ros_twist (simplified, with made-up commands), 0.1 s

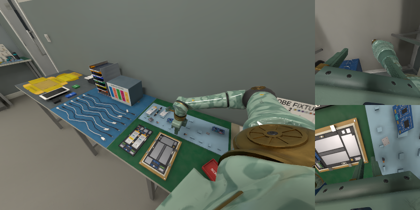R 350 -412 985, 0 0 -100, 37 -93 0, 21. L 299 398 1161, 0 0 -100, 0 -100 0, 110. Base. Camera 95 -53 1528, 62 -48 -62, -62 -79 0

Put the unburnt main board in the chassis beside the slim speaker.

right_twist: {linear: {x: 0.006, y: -0.005, z: 0.007}, angular: {x: 0.00, y: 0.00, z: 0.00}}
right_gripper: {position: 0.021}
left_twist: {linear: {x: 0.000, y: 0.000, z: 0.000}, angular: {x: 0.00, y: 0.00, z: 0.00}}
left_gripper: {position: 0.110}
cmd_vel: {linear: {x: 0.000, y: 0.000}, angular: {z: 0.00}}
